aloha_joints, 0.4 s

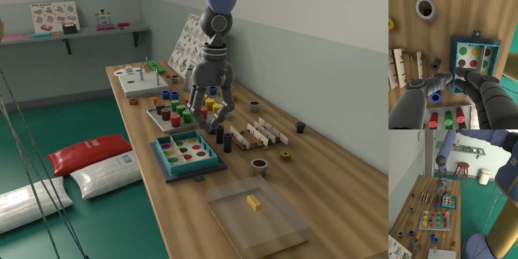R joints 91 54 -122 117 -63 -9 -13, 570 -333 93, -8 3 -100, -95 29 8, 3, tips 0 -13 176, 15 12 178, -15 12 178. Torso joints 886. Camera 92 -931 460, 52 73 -45, 80 -60 -4
[1.584, 0.946, -2.122, 2.047, -1.098, -0.155, -0.226, 0.02, 0.000, -0.013, 0.176, 0.015, 0.012, 0.178, -0.015, 0.012, 0.178, 0.886]

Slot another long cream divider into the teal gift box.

[1.595, 0.886, -2.105, 1.827, -1.095, -0.043, -0.359, 0.03, 0.000, -0.014, 0.176, 0.015, 0.013, 0.178, -0.015, 0.013, 0.178, 0.888]
